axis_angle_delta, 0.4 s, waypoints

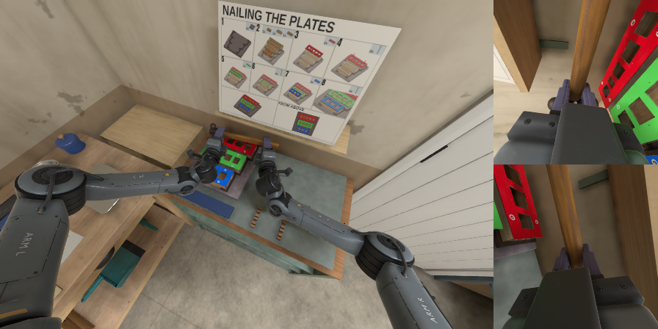R 689 -5 176, 99 12 -12, 13 -10 99, 28. L 703 185 191, 99 -2 -14, -14 9 -99, 24. Base. Head 8 58. Camera 228 10 728, 53 7 -85, 14 -99 0

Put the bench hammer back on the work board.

right rotation: 0.74 -0.24 -0.63 0.6; gripper: 5.0
left position: 0.0 0.0 0.2; rotation: -0.85 -0.30 0.44 0.6; gripper: 0.0
base: 0.0 0.0 0.0
